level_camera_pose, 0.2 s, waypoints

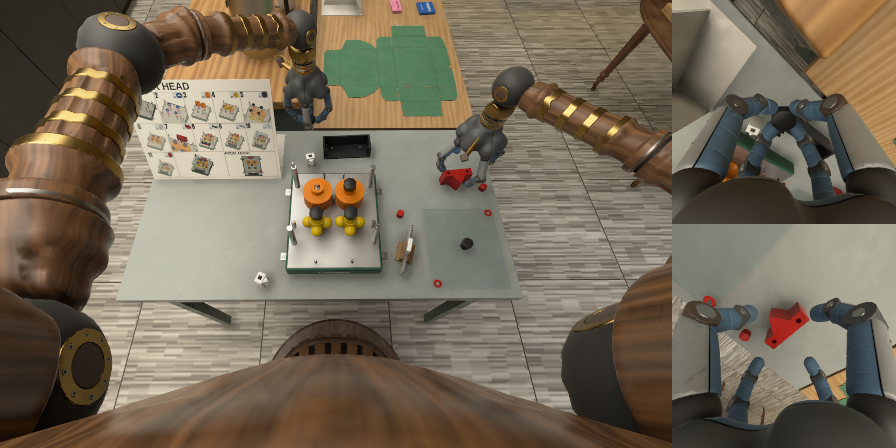R 387 748 559, 0 100 0, -10 0 99, 104, tips 0 -62 179, 61 0 179, 0 62 179, -62 0 179. L -87 730 733, 0 100 0, 1 0 100, 30, tips 0 24 178, 25 0 178, 0 -25 178, -25 0 178. Base. Head 0 64. Camera 838, 0 90 43, 100 0 0
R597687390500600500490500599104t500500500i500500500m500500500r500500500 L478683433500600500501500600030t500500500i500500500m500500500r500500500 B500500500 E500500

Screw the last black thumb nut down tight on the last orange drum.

R597687390500600500490500600104t500501500i501500500 L478658431500600499488501599015t500489494i485500492m500518491r516500492 E498500
